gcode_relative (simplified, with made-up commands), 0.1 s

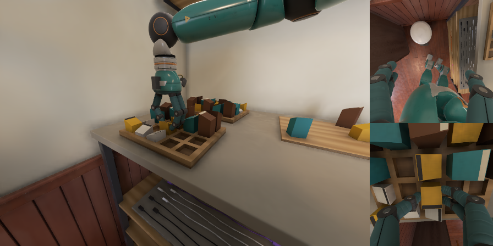R 525 -149 850, 0 0 -100, -87 -49 0, 33, tips 0 -25 145, 12 25 146, -12 25 146. L 299 165 1066, 1 0 -100, 32 -95 0, 126, tips 0 75 145, 12 -74 147, -12 -74 147. Base. Head -26 20. Camera 183 -41 979, 85 -41 -34, -44 -90 0

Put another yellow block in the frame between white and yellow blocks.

T1 G91 G1 X0.0 Y0.0 Z0.0 A0.0 B0.0 C0.0 S18.9
T1 M100 (thumb) 0.0 -3.8 1.2
T1 M100 (index) 0.0 3.2 0.4
T1 M100 (middle) 0.0 3.5 0.6
